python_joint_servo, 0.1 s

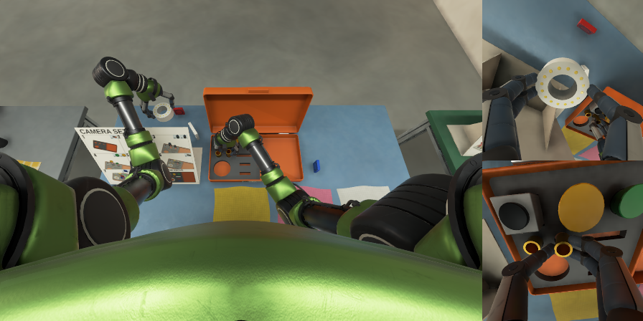R joints -31 7 95 32 -83 123, 442 62 59, -2 -4 -100, 0 -100 4, 17, tips 0 -18 145, 12 17 146, -12 15 146. L joints 22 23 98 43 -109 115, 574 340 203, 0 -1 -100, 47 -88 1, 72, tips 0 45 145, 12 -44 146, -12 -44 146. Torso joints 724. Base. Head 0 69. Camera 89 2 854, 36 0 -93, 0 -100 0
right.servo_j([-0.544, 0.126, 1.663, 0.561, -1.446, 2.154])
right.gripper.move(0.017)
right.move_thumb(0.000, -0.018, 0.145)
right.move_index(0.012, 0.017, 0.146)
right.move_middle(-0.012, 0.015, 0.146)
left.servo_j([0.376, 0.396, 1.711, 0.747, -1.903, 2.013])
left.gripper.move(0.072)
left.move_thumb(0.000, 0.045, 0.145)
left.move_index(0.012, -0.044, 0.146)
left.move_middle(-0.012, -0.044, 0.146)
torso.move(0.724)
base.move(0.000, 0.000, 0.000)
head.move(0.000, 1.199)

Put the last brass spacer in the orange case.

right.servo_j([-0.543, 0.125, 1.645, 0.563, -1.431, 2.145])
right.gripper.move(0.003)
right.move_thumb(0.000, -0.008, 0.142)
right.move_index(0.012, 0.009, 0.144)
right.move_middle(-0.012, 0.008, 0.144)
left.servo_j([0.375, 0.398, 1.708, 0.746, -1.902, 2.014])
left.gripper.move(0.057)
left.move_thumb(0.000, 0.027, 0.143)
left.move_index(0.012, -0.029, 0.145)
left.move_middle(-0.012, -0.029, 0.145)
head.move(0.000, 1.197)
